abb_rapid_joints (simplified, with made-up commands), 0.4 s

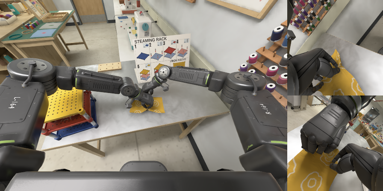R joints 81 27 -101 79 118 -50 -50, 515 -23 47, -10 0 -99, 1 100 0, 0, tips 14 33 103, 14 46 104, 6 38 53, -8 36 47, -18 35 43. L joints 91 27 -116 104 95 -28 -21, 440 -22 47, 5 0 -100, 0 100 0, 0, tips 13 -34 103, 14 -46 104, 5 -38 53, -8 -36 47, -19 -35 43. Torso joints 697. Base. Head 0 52. Camera 130 0 560, 61 0 -79, 0 -100 0
T_ROB_R: MoveAbsJ [81.2,27.4,-101.1,79.2,117.8,-49.9,-50.2], v10, fine, tool0;
T_ROB_R: g_MoveTo 0.0;
T_ROB_R: Set_thumb [13.6,32.6,103.4];
T_ROB_R: Set_index [13.8,46.1,104.0];
T_ROB_R: Set_middle [5.6,37.7,52.9];
T_ROB_R: Set_ring [-8.1,35.6,47.1];
T_ROB_R: Set_little [-18.5,35.4,42.6];
T_ROB_L: MoveAbsJ [91.4,26.8,-116.3,103.8,94.9,-28.3,-20.7], v10, fine, tool0;
T_ROB_L: g_MoveTo 0.0;
T_ROB_L: Set_thumb [12.9,-34.0,103.4];
T_ROB_L: Set_index [13.7,-46.3,104.3];
T_ROB_L: Set_middle [5.2,-38.1,52.6];
T_ROB_L: Set_ring [-8.1,-35.7,47.1];
T_ROB_L: Set_little [-18.6,-35.2,42.8];
Set_torso [697.4];
Set_base [0.0,0.0,0.0];
Set_head [-0.1,52.0];

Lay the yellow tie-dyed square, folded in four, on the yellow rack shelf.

T_ROB_R: MoveAbsJ [82.1,27.8,-100.6,80.0,117.9,-50.8,-49.3], v30, fine, tool0;
T_ROB_R: Set_thumb [13.9,39.9,101.0];
T_ROB_R: Set_index [14.8,39.3,101.6];
T_ROB_R: Set_middle [5.5,37.2,53.4];
T_ROB_R: Set_ring [-8.2,35.5,47.5];
T_ROB_R: Set_little [-18.2,35.5,42.6];
T_ROB_L: MoveAbsJ [92.4,27.3,-115.5,104.5,95.8,-29.5,-20.7], v30, fine, tool0;
T_ROB_L: Set_thumb [13.9,-40.9,101.1];
T_ROB_L: Set_index [14.8,-39.4,101.8];
T_ROB_L: Set_middle [5.1,-37.4,53.3];
T_ROB_L: Set_ring [-8.1,-35.9,47.0];
T_ROB_L: Set_little [-18.2,-35.4,43.4];
Set_head [0.0,52.0];
